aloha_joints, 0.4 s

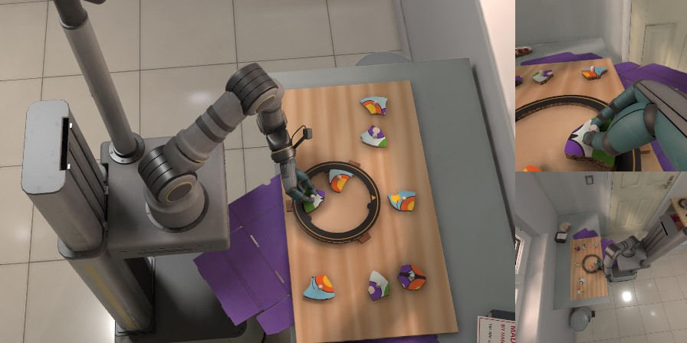R joints -28 52 12 118 110 -71 53, 387 42 816, 66 -35 -66, -44 -90 3, 2, tips 13 28 104, 13 49 106, 6 37 59. Torso joints 567. Base. Camera 247 -712 2503, 0 44 -90, 100 -7 -3
[-0.487, 0.907, 0.211, 2.062, 1.915, -1.247, 0.925, 0.03, 0.013, 0.028, 0.104, 0.013, 0.049, 0.106, 0.006, 0.037, 0.059, 0.567, 0.000, 0.000, 0.000]

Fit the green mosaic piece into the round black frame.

[-0.493, 0.944, 0.204, 2.040, 1.909, -1.245, 0.936, 0.00, 0.013, 0.032, 0.103, 0.014, 0.045, 0.105, 0.006, 0.037, 0.059, 0.567, 0.000, 0.000, 0.000]
